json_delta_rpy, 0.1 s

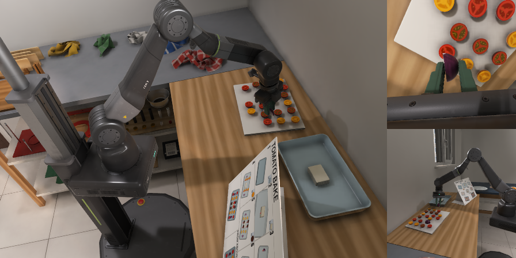R 640 217 99, 7 8 -99, 67 74 11, 22. Base. Camera 540 -705 938, -17 69 -71, 99 11 -13

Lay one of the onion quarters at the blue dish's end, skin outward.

{"arm": {"position": {"x": 10.1, "y": -19.3, "z": 0.6}, "rotation": {"roll": 0.4, "pitch": -0.8, "yaw": -6.8}, "grip": 0.18}}
